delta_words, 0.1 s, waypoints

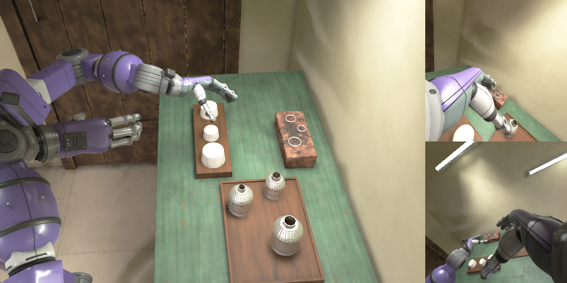R -216 569 608, 14 49 86, 99 -4 -14, 96, tips 15 -12 123, 21 106 124, 4 106 125, -13 107 122. L 21 776 874, 69 57 -45, -55 1 -83, 94, tips 15 8 124, 21 -101 125, 4 -101 125, -13 -102 122. Base. Camera 1060, -1 72 69, 100 1 0

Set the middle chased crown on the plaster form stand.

R right 0 tipaway 0 L right 7 down 52 near 25 tipaway 0 open 1t500500500i500500500m500500500
